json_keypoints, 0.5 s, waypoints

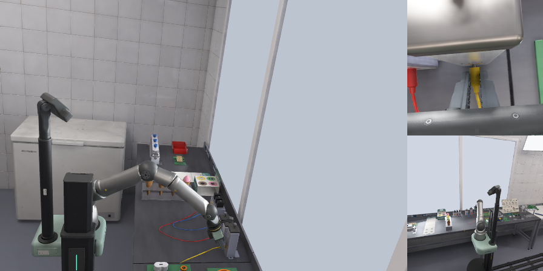R -136 -707 55, 0 -43 -91, -100 0 0, 12. Base. Camera -1538 -221 1188, 92 -20 -35, -16 -98 13
{"arm": {"points": [-136.1, -655.7, 163.8, -119.5, -706.6, 55.2, -151.9, -706.7, 55.1]}, "base": [0.0, 0.0, 0.000]}

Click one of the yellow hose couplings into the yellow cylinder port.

{"arm": {"points": [-135.8, -674.0, 162.3, -125.6, -726.4, 54.3, -146.0, -726.5, 54.3]}, "base": [-0.2, -0.1, 0.000]}
